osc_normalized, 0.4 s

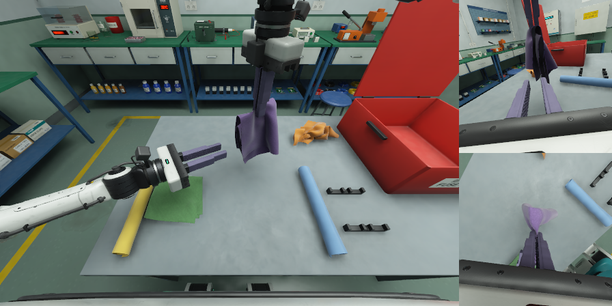R 511 -80 1067, 0 0 -100, -86 -51 0, 4. L 466 29 955, 49 -86 -10, -87 -50 1, 25. Base. Head 0 48. Camera 149 0 1299, 67 0 -74, 0 -100 0

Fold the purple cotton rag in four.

[0.000, 0.000, 0.000, 0.000, 0.000, 0.000, 0.92, 0.092, -0.103, -0.026, 0.000, 0.000, 0.000, 0.65, 0.000, 0.000, 0.000, 0.000, 0.000]
